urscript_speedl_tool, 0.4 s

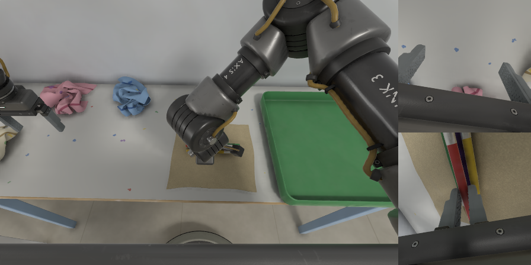R 17 530 319, 1 88 47, -2 47 -88, 12. L -450 432 323, 0 100 0, -100 0 0, 110. Base. Head 0 55. Camera 569, 0 82 57, 100 0 0

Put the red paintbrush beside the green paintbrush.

speedl(in_tool([0.001, 0.010, 0.015, 0.00, 0.00, 0.00]), a=5) # right
rq_move(231) # right
speedl(in_tool([0.000, 0.000, 0.000, 0.00, 0.00, 0.00]), a=5) # left
rq_move(0) # left
set_base([0.000, 0.000, 0.000])
set_head([0.00, 0.00])
